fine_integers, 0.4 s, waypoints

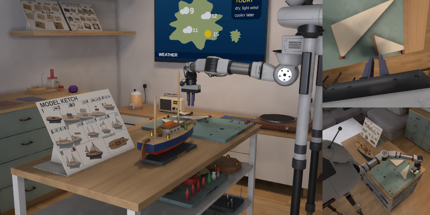R 869 -220 95, 0 0 -100, 100 2 0, 15. Base. Camera -260 1790 521, 55 -82 -19, -83 -56 0
86878,-22037,9464,21932,22455,20,1456,0,0,0

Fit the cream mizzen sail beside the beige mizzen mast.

87158,-21771,4633,21836,22553,12,1456,9,-12,2
